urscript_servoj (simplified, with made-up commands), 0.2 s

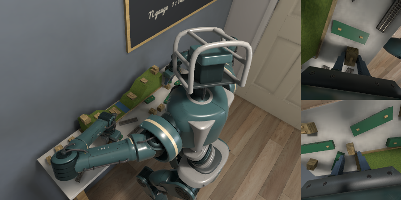R joints 95 74 -109 129 72 -72 56, 377 -293 60, 20 0 -98, -3 100 -1, 39. L joints 100 64 -124 132 -104 69 -5, 319 248 21, 0 1 -100, -96 -27 0, 35. Torso joints 330. Base. Camera -199 566 1034, 42 -51 -75, -74 -67 3
right: servoj([1.6625, 1.2955, -1.9077, 2.2523, 1.2555, -1.2555, 0.9788])
right: rq_move(165)
left: servoj([1.7483, 1.1131, -2.1559, 2.3007, -1.8090, 1.2105, -0.0868])
left: rq_move(175)
set_torso([0.330])
set_base([0.000, 0.000, 0.0000])

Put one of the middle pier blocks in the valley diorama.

left: rq_move(255)
